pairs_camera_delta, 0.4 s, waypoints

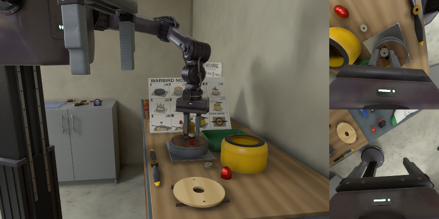R -79 -64 317, 1 98 21, -30 21 -93, 110. L 101 79 840, 1 98 22, -90 -9 43, 30. Base. Camera 374, -1 -98 -21

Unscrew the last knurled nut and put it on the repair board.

R: position x=+0 y=+0 z=+0 rotation rx=+0.0 ry=+0.0 rz=-0.1 | L: position x=+0 y=+0 z=+0 rotation rx=+0.4 ry=+53.1 rz=+11.7 | base forward=+0 left=+0 turn_left=+0.0
